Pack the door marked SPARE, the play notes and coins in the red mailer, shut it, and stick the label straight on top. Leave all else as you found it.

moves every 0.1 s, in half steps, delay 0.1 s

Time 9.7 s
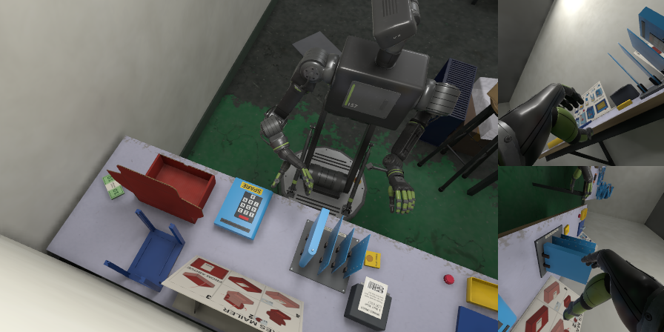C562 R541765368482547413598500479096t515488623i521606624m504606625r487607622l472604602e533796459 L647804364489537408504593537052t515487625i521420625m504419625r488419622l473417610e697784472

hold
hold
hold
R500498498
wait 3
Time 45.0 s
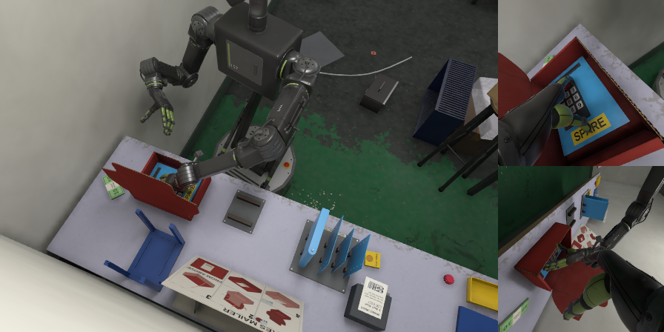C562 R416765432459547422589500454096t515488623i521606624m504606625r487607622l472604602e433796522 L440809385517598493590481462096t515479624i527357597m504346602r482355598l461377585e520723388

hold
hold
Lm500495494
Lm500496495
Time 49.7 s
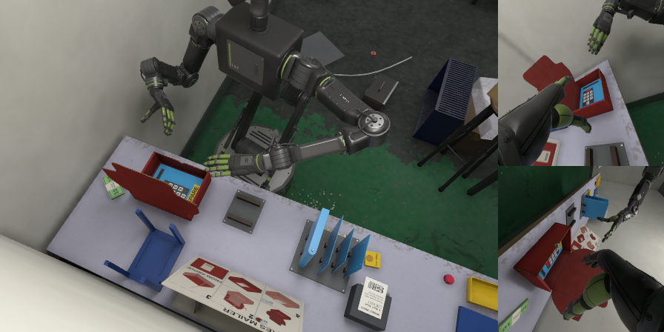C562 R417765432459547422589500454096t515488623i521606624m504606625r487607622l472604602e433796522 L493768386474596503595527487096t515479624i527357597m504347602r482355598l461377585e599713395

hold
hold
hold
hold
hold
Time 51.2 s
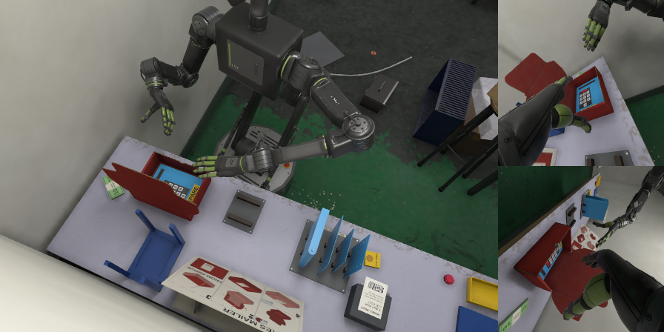C562 R417765432459547422589500454096t515488623i521606624m504606625r487607622l472604602e433796522 L480773386483598503596517480096t515479624i527357597m504347602r482355598l461377585e582708387

L405534509494512483500
L405534509496512484500
L403534507495512486500
L407536507493512485500
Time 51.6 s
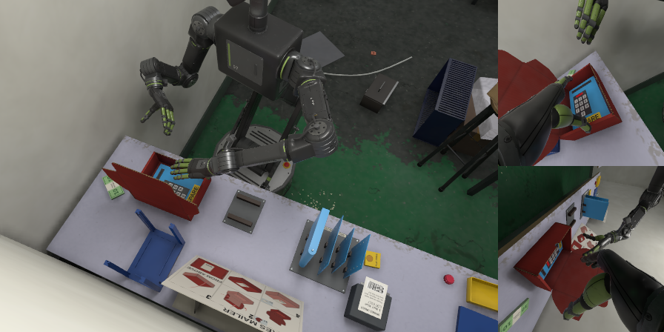C562 R416765432459547422589500454096t515488623i521606624m504606625r487607622l472604602e433796522 L459782388497600501595503470096t515479624i527357597m504347602r482355598l461377585e553706382

L421540503493512485500
L440544498493510485500
L471554489493504485500
L496560482493502485500
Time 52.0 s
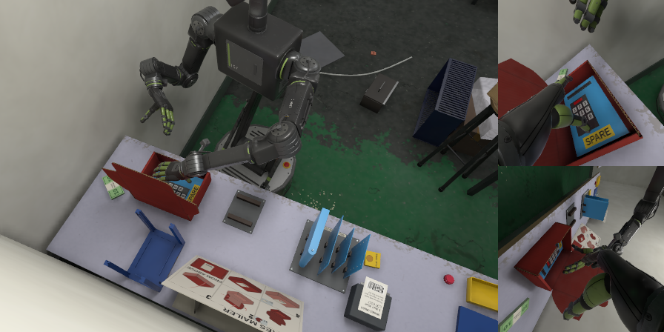C562 R416765432459547422589500454096t515488623i521606624m504606625r487607622l472604602e433796522 L442791388509600497592490462096t515479624i527357597m504347602r482355598l461377585e529712385

L508552483495500489500
L507540489496500496500
L507532495498500498500
L504528498
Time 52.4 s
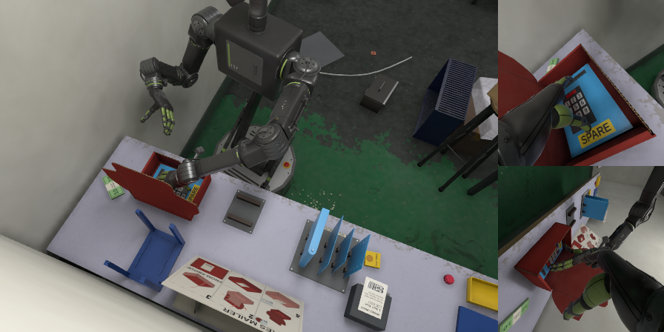C562 R416765432459547422589500454096t515488623i521606624m504606625r487607622l472604602e433796522 L442803385517598493591482462096t515479624i527357597m504347602r482355598l461377585e522719386

L502524500
L502524500
L502514500
Lm500500501
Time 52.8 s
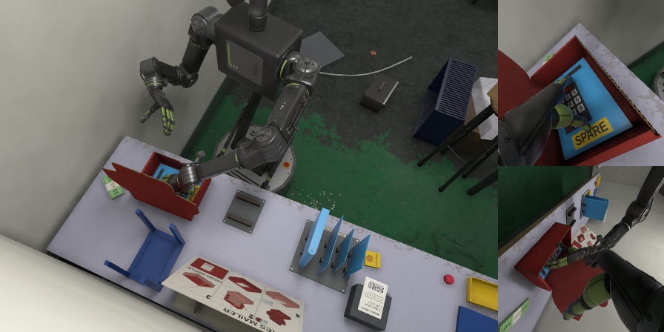C562 R416765432459547422589500454096t515488623i521606624m504606625r487607622l472604602e433796522 L442809384518598493591481462096t515479624i527357597m504347601r482355598l461377585e521723387

L500504502m500503504
L498504504m500504505
L495504506m499503504
L493504505
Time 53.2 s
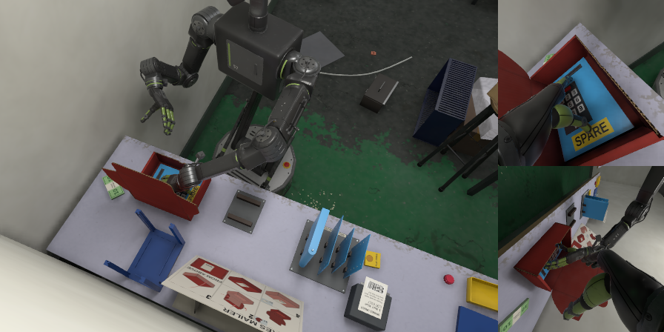C562 R416765432459547422589500454096t515488623i521606624m504606625r487607622l472604602e433796522 L442809384517598493591482462096t515480624i527357597m505347603r482355598l461377585e521723387

L495504506m498501502
Lm498501500
L500502504
L502500502
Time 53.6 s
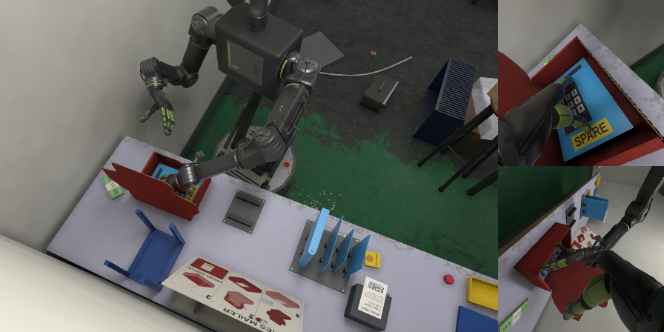C562 R416765432459547422589500454096t515488623i521606624m504606625r487607622l472604602e433796522 L440809385516598493591483462096t515480624i527357597m504348604r482355598l461377585e520724387

L502494502
L504486502m502495494
L504468502m503495494
L504448504500500500500m502495494
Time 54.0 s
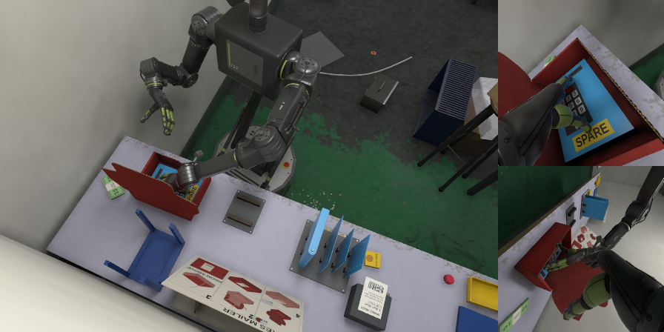C562 R416765432459547422589500454096t515488623i521606624m504606625r487607622l472604602e433796522 L440808385517598493591482462096t515479624i527357597m504349605r482355598l461377585e520723387

L503432512501500506500m500498496
L506426519505500513500m499500500
L525430516506496517500m499499499
L549440509506492519500
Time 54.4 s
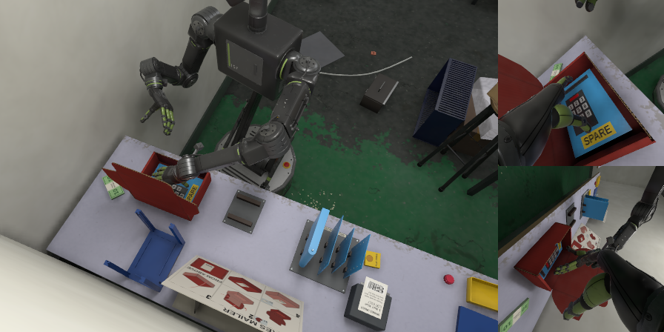C562 R416765432459547422589500454096t515488623i521606624m504606625r487607622l472604602e433796522 L440795387512599495591486462096t515479624i527357597m505345601r482355598l461377585e525714386

L578450501506490519500m499499499
L597456497506488519500m500501501
L605458496506486519500m500501501
L605460496504486516500m500499499
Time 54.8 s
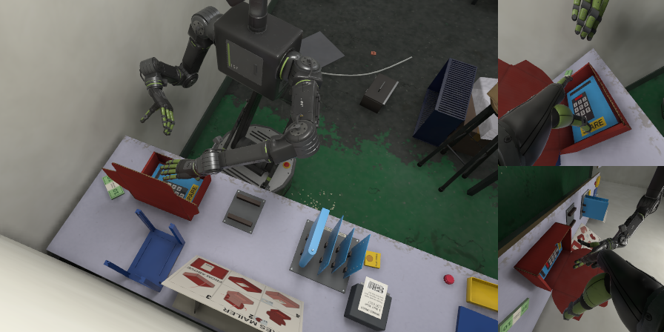C562 R416765432459547422589500454096t515488623i521606624m504606625r487607622l472604602e433796522 L455783388498600499595502469096t515479624i527357597m504344600r482355598l461377585e548706382

L603460496504488516500
L601462495506488517500
L599464495506488517500m500500499
L593466497505488514500
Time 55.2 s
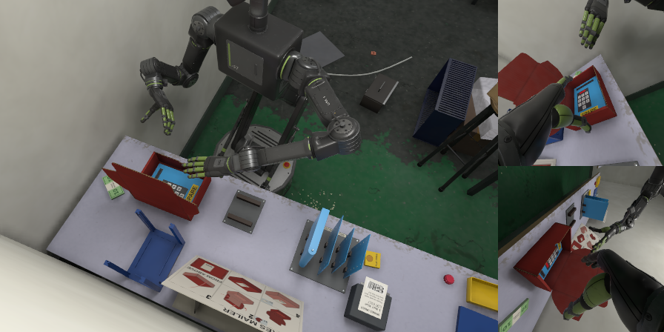C562 R416765432459547422589500454096t515488623i521606624m504606625r487607622l472604602e433796522 L477774387484599502596516479096t515479624i527357597m504344599r482355598l461377585e578707385

L570474499503490510500m500499499
L548482498503494506500m500497496
L522490498
L506496501m500499498
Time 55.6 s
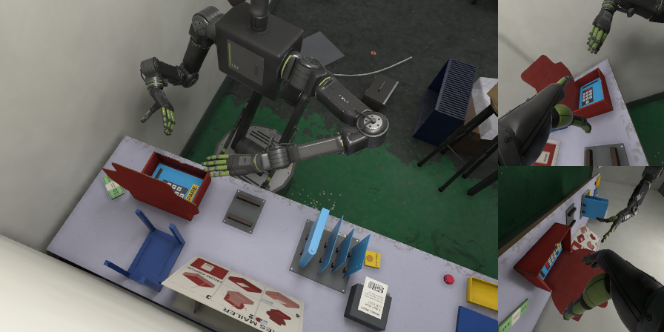C562 R417765432459547422589500454096t515488623i521606624m504606625r487607622l472604602e433796522 L492768386474597503596526487096t515479624i527357597m504345600r482355598l461377585e599713394

hold
Lm500498497
hold
Ri499500500m500493500r500499500
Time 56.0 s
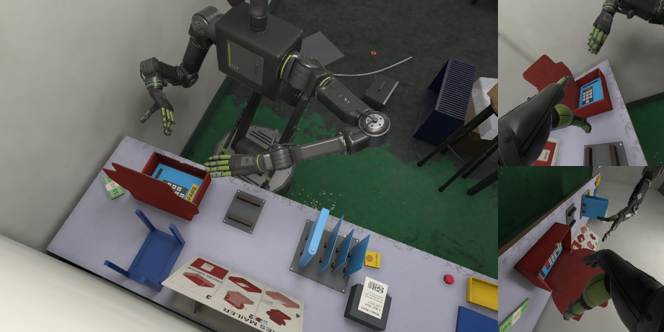C562 R416765432459547422589500454096t515488623i521606624m504606625r487607622l472604602e433796522 L493768386474597504596526487096t515479624i527357597m504346602r482355598l461377585e600713395

Ri497500500m500467494r500480501l501492504
Ri495500500m501445473r501448487l503463506
Rm502451457r502438457l507439486
Ri497500500m502475462r502461448l506449460
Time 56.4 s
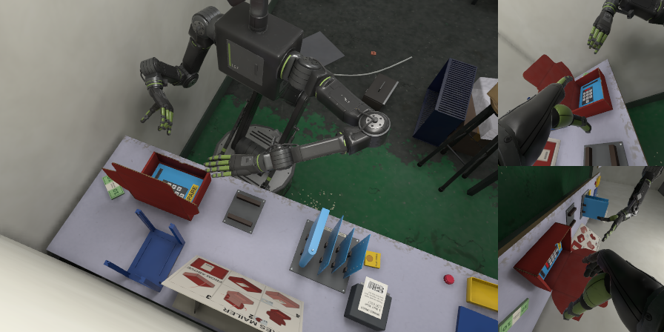C562 R417765432459547422589500454078t515488623i517605624m505558608r488565615l474577609e433796522 L493768386475597504596526487096t515479624i527357597m504346601r482355598l461377585e600713395

Rm501493480r501488463l504476457
Rm500498493r501499488l500497472
Rm500499495r500500498l500500492
Rt500505501i500491501r500500497l500500496
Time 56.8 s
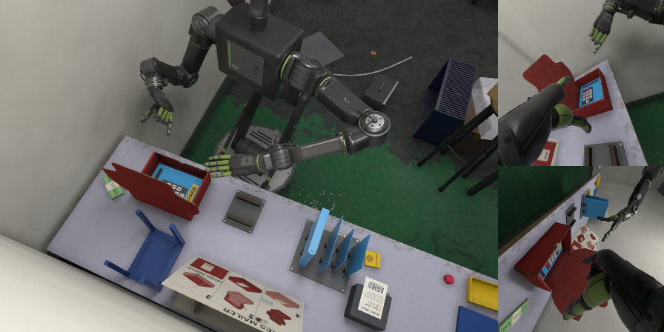C562 R417765432459547422589500454071t515488623i515605624m506543578r490540569l478539562e433796522 L493768386475597504596526487096t515479624i527357597m504346601r482355598l461377585e600713395

R494500497500506496500t500512501i500484501
R489504491501514490500t500515501i500492501
R483506486499520484500t500506500i500495500
R478508482500526480500t500505500
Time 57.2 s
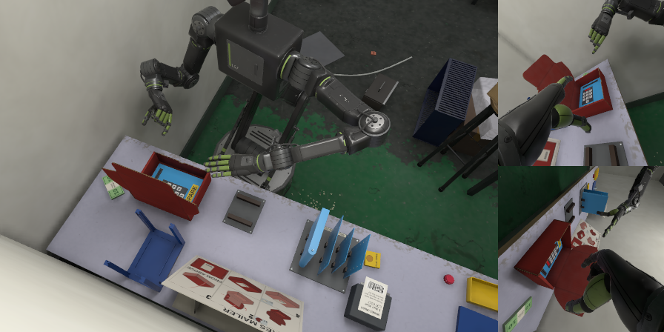C562 R415766430456550425585496448052t515501624i515593625m506543575r490540566l478539560e434796521 L493768386475597504596526487096t515479624i527357597m504346601r482355598l461377585e600713395

R476508480500528480500t500507501i500490501m500500499r500501499l501501499
R476508480500528480500t500502500i500499500r500501500l501500500e514504481
R476508482500528478500e501500490
R474508481500530478500e492496495
